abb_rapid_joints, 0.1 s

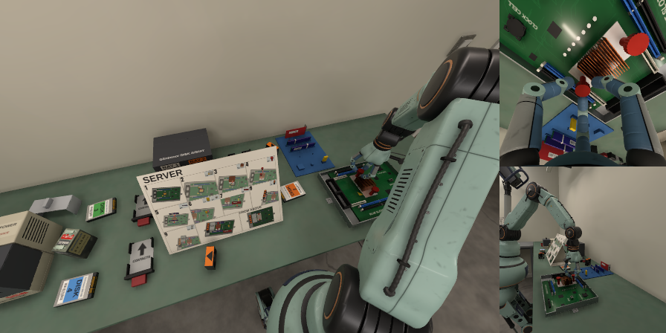R joints 46 37 96 6 42 -155, 361 -385 72, 0 0 -100, -26 97 0, 32, tips 0 -24 146, 21 12 146, -21 12 147. Torso joints 300. Base. Camera 43 190 695, 59 -17 -79, -27 -96 0
MoveAbsJ [45.9,37.4,96.0,6.4,42.3,-155.2], vmax, fine, tool0;
g_MoveTo 31.7;
Set_thumb [0.0,-23.8,146.3];
Set_index [20.7,11.8,146.3];
Set_middle [-20.6,12.1,146.7];
Set_torso [300.1];
Set_base [0.0,0.0,0.0];

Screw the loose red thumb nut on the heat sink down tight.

MoveAbsJ [45.9,37.3,96.1,6.6,42.3,-167.2], vmax, fine, tool0;
g_MoveTo 31.3;
Set_thumb [0.0,-23.2,146.3];
Set_index [20.4,11.3,146.4];
Set_middle [-20.8,11.9,146.7];
Set_base [0.0,0.2,0.0];
